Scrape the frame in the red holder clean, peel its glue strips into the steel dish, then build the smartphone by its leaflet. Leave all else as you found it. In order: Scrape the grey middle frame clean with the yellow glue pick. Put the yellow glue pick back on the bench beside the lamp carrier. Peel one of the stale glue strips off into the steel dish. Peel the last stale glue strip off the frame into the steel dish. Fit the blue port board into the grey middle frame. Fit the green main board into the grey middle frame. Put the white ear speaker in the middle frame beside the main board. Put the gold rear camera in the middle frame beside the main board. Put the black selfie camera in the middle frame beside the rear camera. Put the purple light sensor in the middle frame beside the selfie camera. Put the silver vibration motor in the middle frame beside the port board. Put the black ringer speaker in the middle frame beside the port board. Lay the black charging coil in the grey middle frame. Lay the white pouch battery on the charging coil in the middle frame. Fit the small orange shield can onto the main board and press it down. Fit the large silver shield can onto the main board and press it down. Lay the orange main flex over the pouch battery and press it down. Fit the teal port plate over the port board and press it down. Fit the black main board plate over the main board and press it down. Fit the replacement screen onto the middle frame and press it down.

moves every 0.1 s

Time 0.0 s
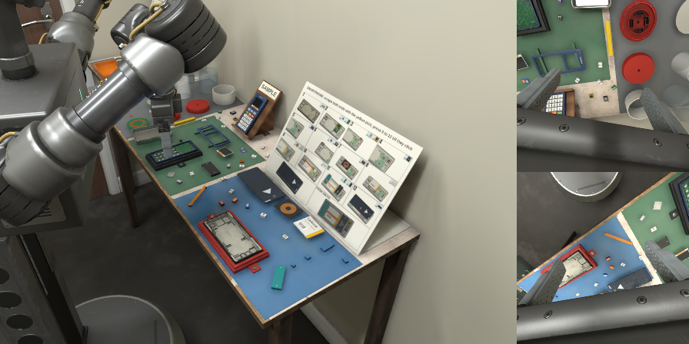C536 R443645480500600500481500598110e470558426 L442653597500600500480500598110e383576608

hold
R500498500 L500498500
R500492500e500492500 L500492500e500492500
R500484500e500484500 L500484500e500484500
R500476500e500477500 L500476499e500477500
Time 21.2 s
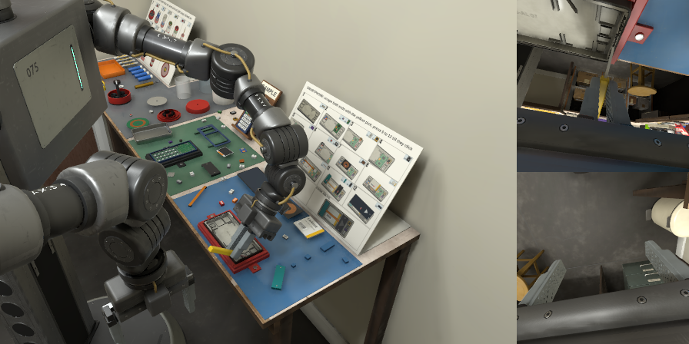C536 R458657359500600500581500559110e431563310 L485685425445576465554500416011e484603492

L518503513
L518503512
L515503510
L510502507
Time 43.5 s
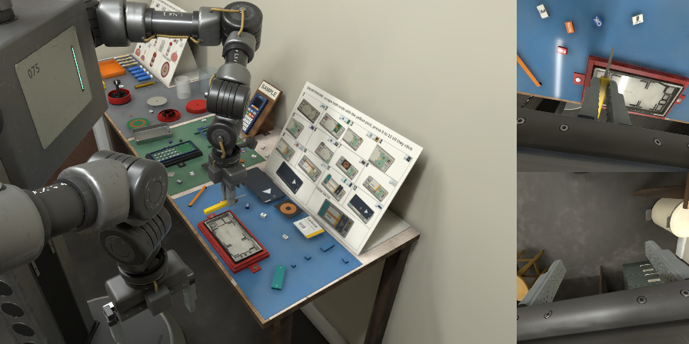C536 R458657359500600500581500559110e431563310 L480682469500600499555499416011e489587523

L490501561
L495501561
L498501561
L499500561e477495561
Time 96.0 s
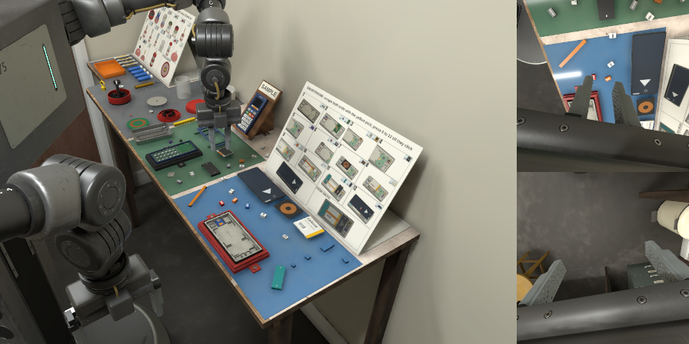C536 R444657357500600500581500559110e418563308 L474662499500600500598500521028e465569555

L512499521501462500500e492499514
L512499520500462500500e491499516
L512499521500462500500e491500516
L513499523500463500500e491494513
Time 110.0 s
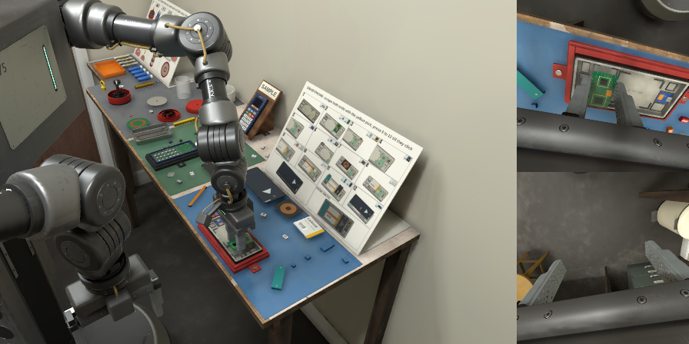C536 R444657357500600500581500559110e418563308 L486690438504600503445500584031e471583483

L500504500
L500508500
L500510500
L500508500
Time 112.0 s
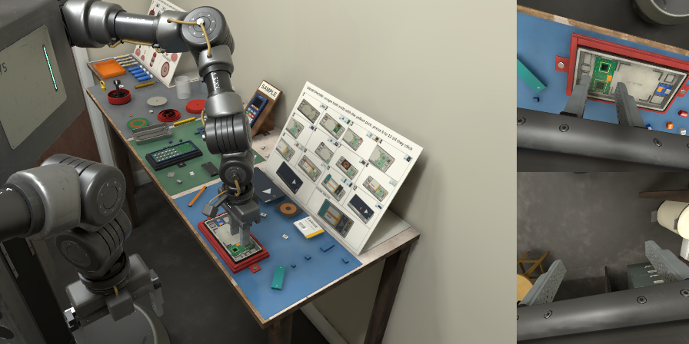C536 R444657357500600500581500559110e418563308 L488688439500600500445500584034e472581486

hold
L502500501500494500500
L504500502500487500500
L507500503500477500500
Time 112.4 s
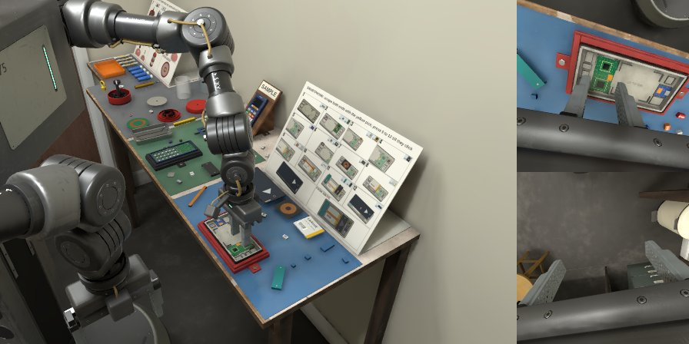C536 R444657357500600500581500559110e418563308 L489688439500600500439500579034e472582487

L508500503500470500500
L509500504500465500500
L510499504500463500497
L511499505500463500500
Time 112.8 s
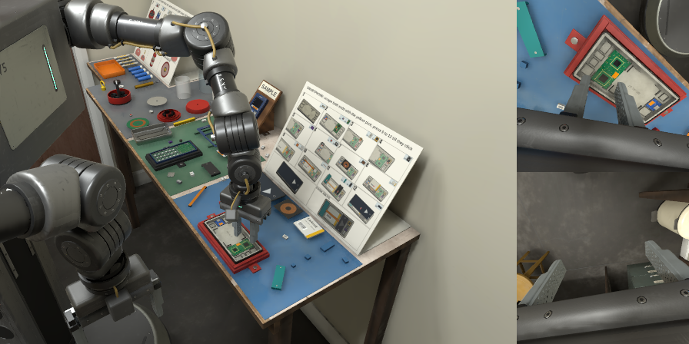C536 R444657357500600500581500559110e418563308 L492687441500600500411500546034e473585489

L510500505500464500500
L510500504500464500500
L510500504500463500500
L510500504500463500500
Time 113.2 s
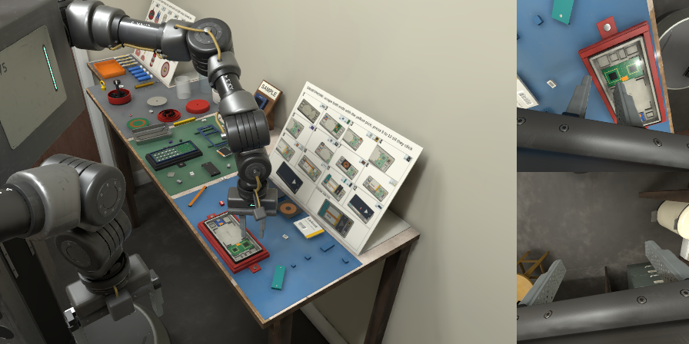C536 R444657357500600500581500559110e418563308 L496687442499600500400499499031e473589490

L511499504500463499500
L511499504500464499497
L510500505500463500500
L510500504500463500500
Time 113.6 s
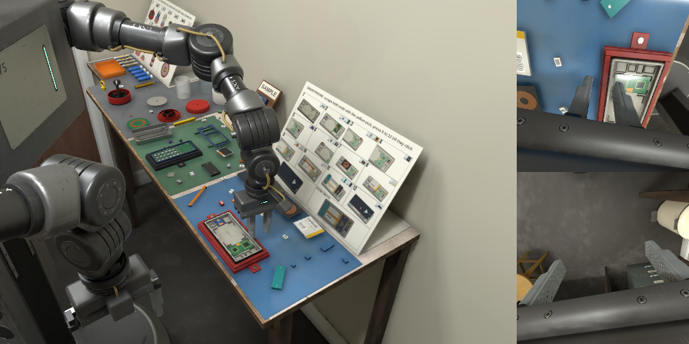C536 R444657357500600500581500559110e418563308 L500687444500600500413500451028e473592492

L510500504500463500500
L510500504500464500500
L510500504500464500500e499502498
L510500504501463500500e498501495
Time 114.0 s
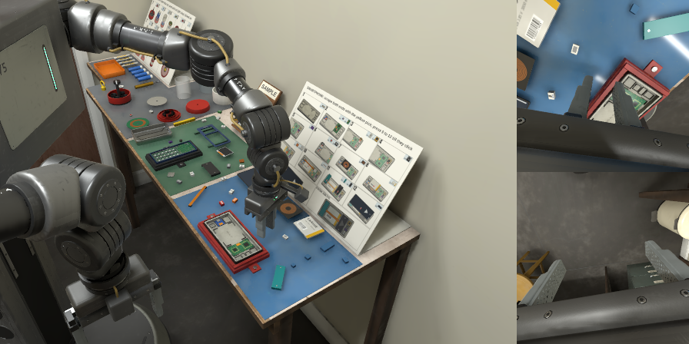C536 R444657357500600500581500559110e418563308 L504687445500600500446499416028e472595491

L511500504501463500497e498502494
L510500504500463500500e499501496
L510500504500463500500
L510499504500464499500
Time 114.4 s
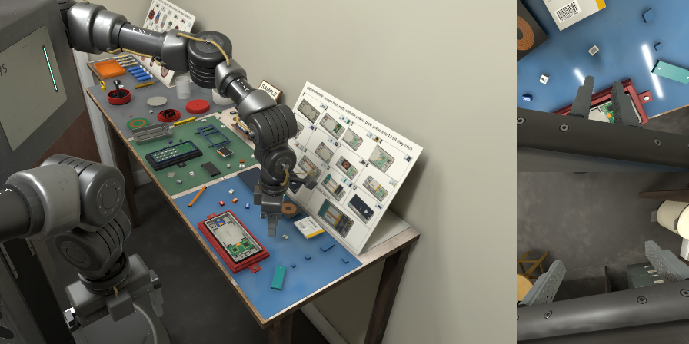C536 R444657357500600500581500559110e418563308 L509687447500600500493500400025e472595489

L510500504500463500500e498502494
L511500504500464500500
L511500504500463500500
L509501504500463500500
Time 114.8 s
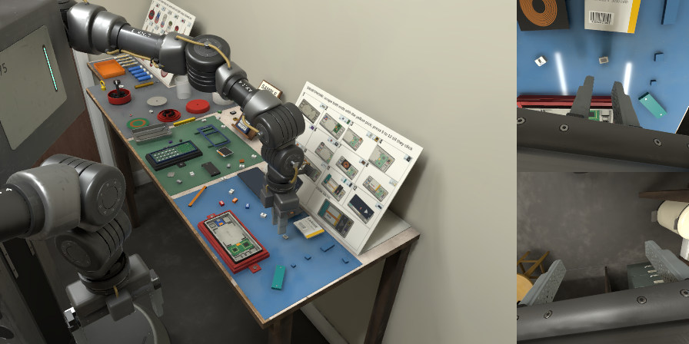C536 R444657357500600500581500559110e418563308 L513687448500600500541500409025e471597487

L508502504501466500500e496503490
L506509503501476500500e494506487
L505514501500487499500e495510487
L502512501
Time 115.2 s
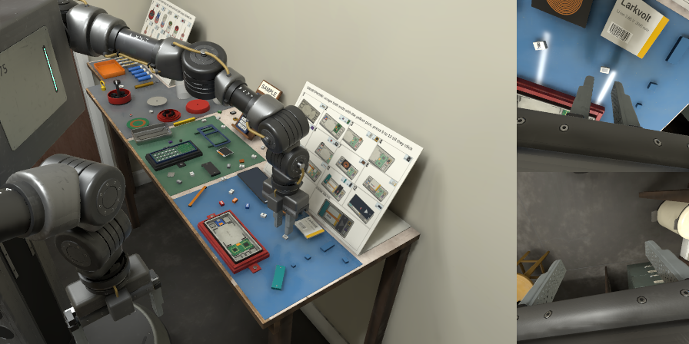C536 R444657357500600500581500559110e418563308 L515690450500600500570500428025e469599482

hold
L500501501500500500500
hold
L500500500
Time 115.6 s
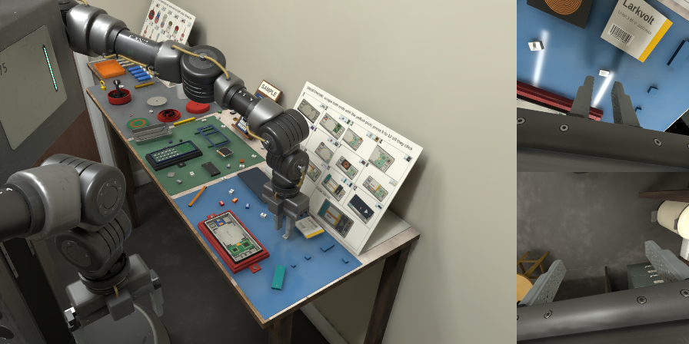C536 R444657357500600500581500559110e418563308 L515692450500600500571500429025e468601482

hold
hold
L503507504500500500497
L505514506e492512485
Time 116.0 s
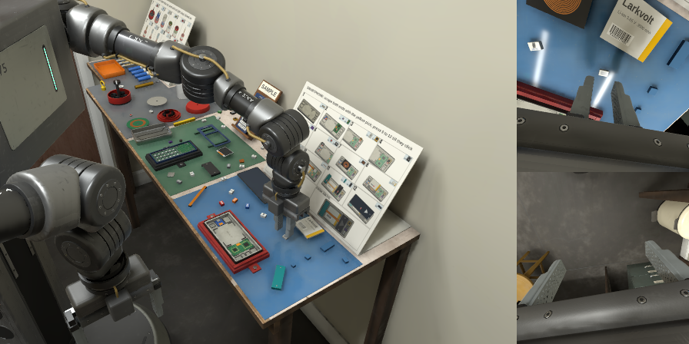C536 R444657357500600500581500559110e418563308 L516692450500600500570500429025e468601481

L504517505500499500500e490515483
L503513501e492511488
L501508500e496506494
Le499502498
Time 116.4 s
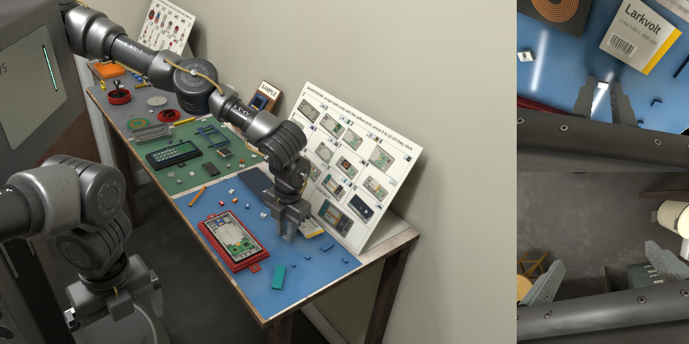C536 R444657356500600500581500559110e418563308 L517698451500600500571500430022e465606476

hold
hold
L501500500500500500497
hold
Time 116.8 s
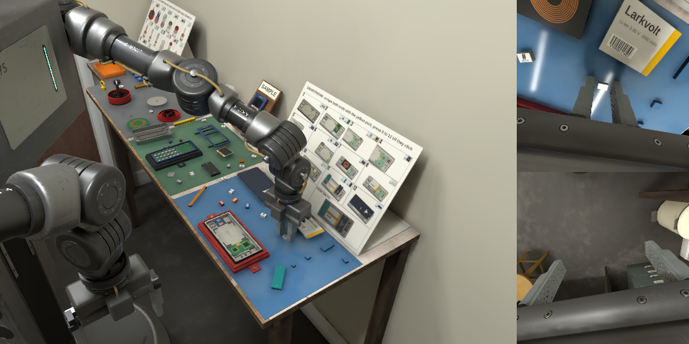C536 R444657357500600500581500559110e418563308 L517698451500600500571500430022e465606476

L500500500
L499499500500500500497
hold
L500500501500500500497
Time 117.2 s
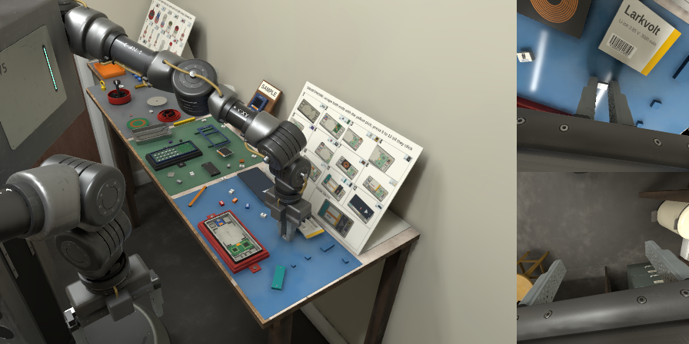C536 R444657357500600500581500559110e418563308 L517698451500600500571500430016e465606476

hold
L500500500500500500497
hold
hold
L500489500e509487513
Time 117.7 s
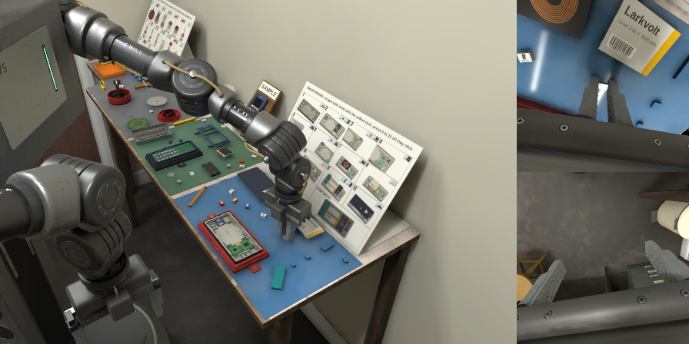C536 R444657357500600500581500559110e418563308 L517698451500600500571500430013e464606476

L499477500500499500500e515477523
L495471497500494501500e515473522
L488475494500487502500
L483484489501479504500
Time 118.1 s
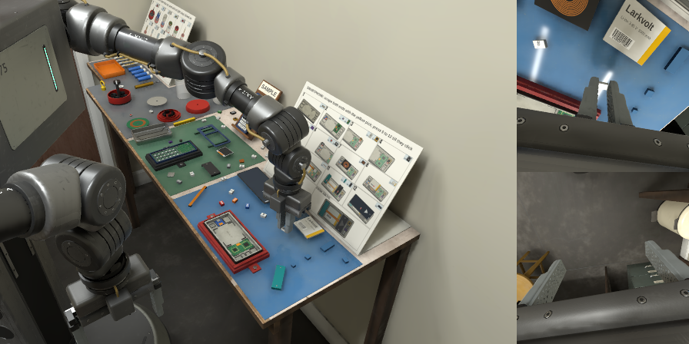C536 R444657357500600500581500559110e418563308 L515689450499600500576501435013e469597483

L480492487501473505500e499495499
L478498484500471505500e500497498
L478500486500471505500e502499502
L477500486500471505500e501499502
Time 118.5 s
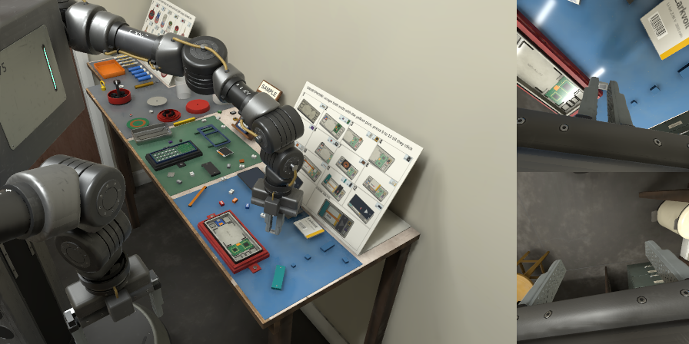C536 R444657356500600500581500559110e418562308 L507687444493600499594506467013e470596483

L477500486501471505500e501499501
L478499485501471505500e501498502
L478500485500471505500e502500504
L478500484500471506500e501500505
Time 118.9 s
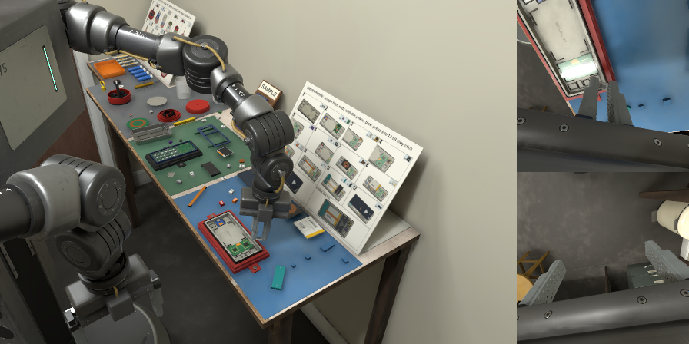C536 R444657356500600500581500559110e418563308 L499687439488599496599512505013e470596484

L478500485500471505500e502503507
L478500485500471505500e503504507
L480499486500473505500e501503509
L484505488500479504500
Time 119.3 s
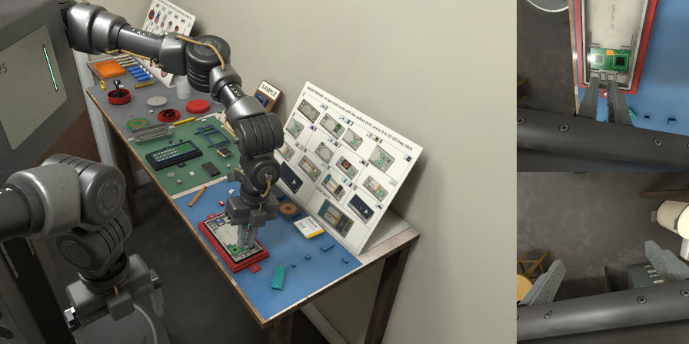C536 R444657357500600500581500559110e418563308 L490687433484598491589519542013e471596487

L489509492500485503500
L494508496
hold
hold
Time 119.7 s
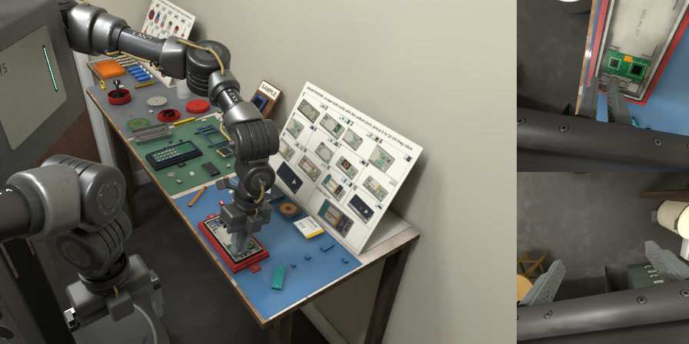C536 R444657357500600500581500559110e418563308 L488690431483598489582521553013e470599487

hold
L499504500
L500507500
L500509500
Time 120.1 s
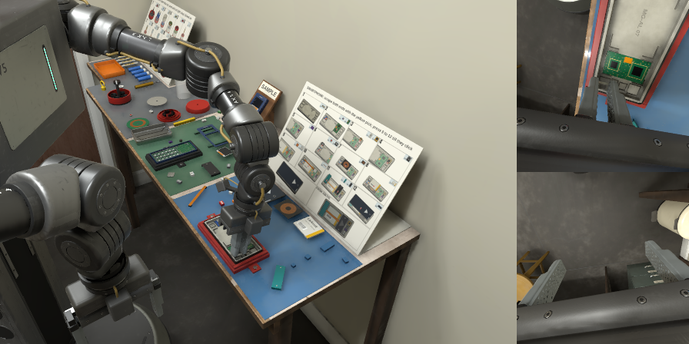C536 R444657357500600500581500559110e418563308 L488691431482598489582521553013e470600487

L500508500
hold
hold
L500500500
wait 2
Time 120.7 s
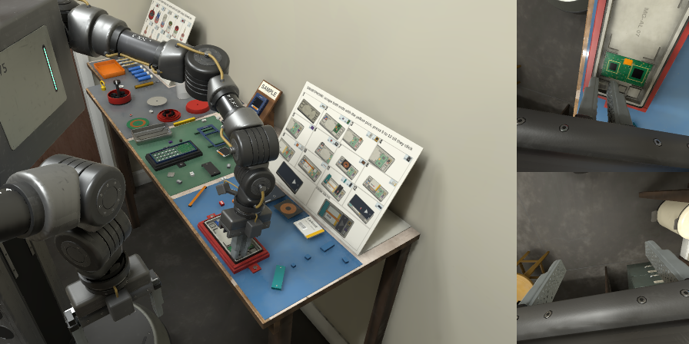C536 R444657357500600500581500559110e418563308 L487693431483598489582521553013e470602486

L500500500500500500504
hold
L500497500501500499500
L501492500502500498500
L503489499504500494500
L505489498506500491500
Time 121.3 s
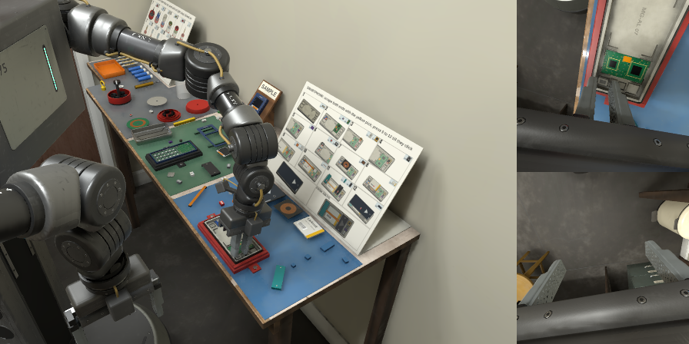C536 R444657357500600500581500559110e418563308 L488691431486599491583517554017e470600486

L505491497507500489500
L505492497507500489500
L504495498505500492500e498490490
hold
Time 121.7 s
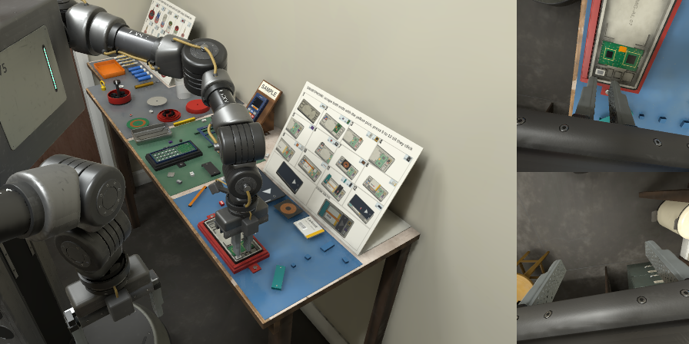C536 R444657356500600500581500559110e418563308 L490688429499600499584501554017e469596482

hold
hold
L499491507e504489510
L496483516e509479520
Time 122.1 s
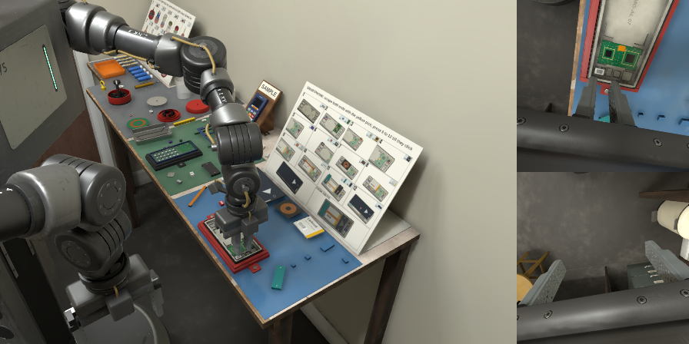C536 R444657357500600500581500559110e418563308 L490687430500600500584500554017e470594482

L492484535
L487493551
L486499561
L486500564
